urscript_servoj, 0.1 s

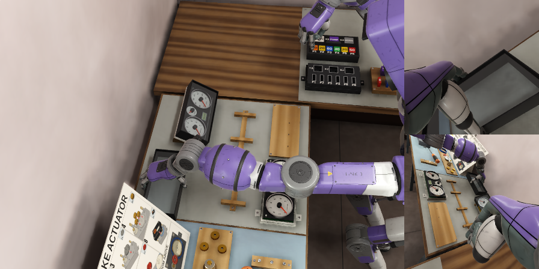R joints 106 70 -22 122 -72 97 -172, 402 -241 1022, 0 0 -100, 68 73 0, 0, tips 21 45 81, 17 48 125, 6 43 74, -10 40 66. L joints 122 14 -75 25 67 -55 14, 797 202 807, -1 0 -100, -100 -3 1, 96, tips 16 15 121, 21 -108 122, 4 -103 125, -12 -102 122. Torso joints 256. Camera 472 863 1996, 17 -58 -80, -98 -20 -6
servoj([1.8512, 1.2274, -0.3818, 2.1349, -1.2515, 1.6945, -3.0072]) # right
rq_move(255) # right
set_thumb([0.021, 0.045, 0.081]) # right
set_index([0.017, 0.048, 0.125]) # right
set_middle([0.006, 0.043, 0.074]) # right
set_ring([-0.010, 0.040, 0.066]) # right
servoj([2.1229, 0.2359, -1.3086, 0.4278, 1.1713, -0.9672, 0.2494]) # left
rq_move(0) # left
set_thumb([0.016, 0.015, 0.121]) # left
set_index([0.021, -0.108, 0.122]) # left
set_middle([0.004, -0.103, 0.125]) # left
set_ring([-0.012, -0.102, 0.122]) # left
set_torso([0.256])

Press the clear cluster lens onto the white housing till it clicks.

servoj([1.8531, 1.2264, -0.3821, 2.1367, -1.2515, 1.6952, -3.0046]) # right
set_thumb([0.022, 0.045, 0.081]) # right
servoj([2.1431, 0.3294, -1.3179, 0.6293, 1.1384, -1.0452, 0.3594]) # left
rq_move(16) # left
set_thumb([0.013, 0.005, 0.123]) # left
set_index([0.021, -0.098, 0.125]) # left
set_middle([0.004, -0.094, 0.125]) # left
set_ring([-0.012, -0.097, 0.123]) # left
